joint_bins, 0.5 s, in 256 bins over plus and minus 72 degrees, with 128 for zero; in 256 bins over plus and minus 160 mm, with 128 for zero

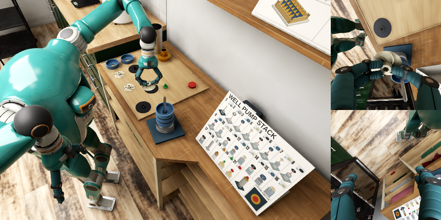R joints -14 104 61 126 -57 108 138, 254 -360 1136, 0 -1 -100, 0 100 -1, 126, tips 0 -75 146, 12 74 147, -12 74 147. L joints 107 78 -86 121 -67 69 76, 392 161 1019, -1 -26 -97, 97 24 -8, 15, tips 0 19 130, 12 -14 131, -12 -13 131. Torso joints 469. Base. Camera 557 -613 1730, -7 66 -75, 99 10 -1

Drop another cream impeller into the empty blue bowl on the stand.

128 128 128 128 128 128 128 255 128 128 128 128 128 128 128 128 128 138 103 130 101 129 133 156 1 128 128 128 128 128 128 128 128 128 128 128 128 128
